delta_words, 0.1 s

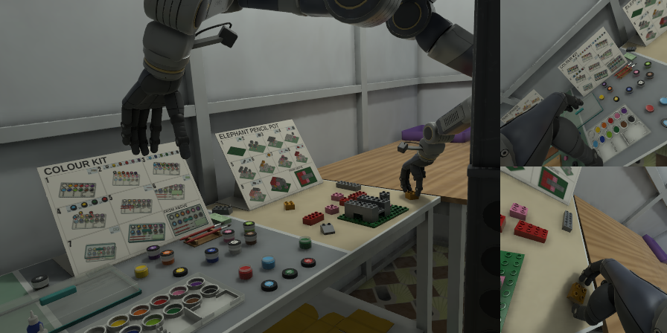R 516 394 1242, 0 100 -1, -16 1 99, 43, tips 15 18 124, 24 76 125, 6 76 125, -10 40 66, -22 39 59. L -149 92 629, 0 100 0, 66 0 -75, 96, tips 15 12 123, 21 -106 124, 4 -106 125, -13 -107 122, -28 -104 102. Base. Camera 422, -2 21 98, 100 9 0

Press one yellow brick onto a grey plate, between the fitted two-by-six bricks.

R down 8 close 17t500512500i500488500m500489500r500500500l500500500 L right 0t500500500 B500500500
